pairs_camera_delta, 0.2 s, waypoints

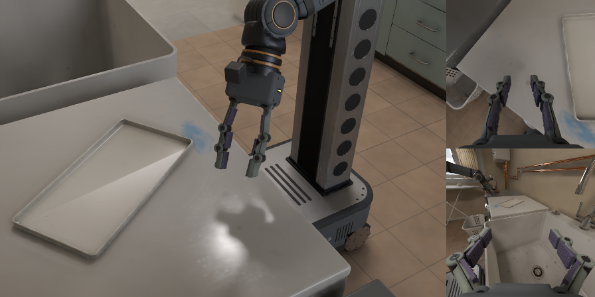R -353 -522 1307, 10 72 -69, -100 5 -8, 106. L 23 20 800, -22 97 8, -90 -23 37, 40. Camera 592, 0 -78 -63

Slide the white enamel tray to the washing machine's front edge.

R: position x=+1 y=-1 z=-1 rotation rx=-0.1 ry=-0.1 rz=+0.0 | L: position x=-100 y=-16 z=+52 rotation rx=-0.8 ry=-0.9 rz=+0.4
